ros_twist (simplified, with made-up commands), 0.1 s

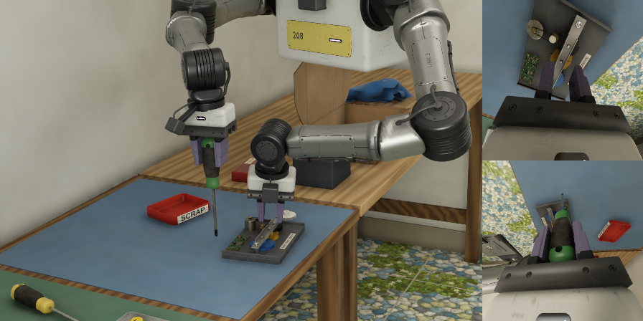R 564 173 234, -4 -2 -100, 46 -89 0, 33. L 411 167 72, -12 -21 -97, -68 73 -8, 27. Base. Camera 1454 1329 707, -61 -73 -31, -76 65 -5

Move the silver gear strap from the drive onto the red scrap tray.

right_twist: {linear: {x: 0.000, y: 0.000, z: 0.000}, angular: {x: 0.00, y: 0.00, z: 0.00}}
right_gripper: {position: 0.000}
left_twist: {linear: {x: 0.011, y: -0.012, z: 0.001}, angular: {x: 0.26, y: -0.08, z: -0.58}}
left_gripper: {position: 0.027}
cmd_vel: {linear: {x: 0.000, y: 0.000}, angular: {z: 0.00}}
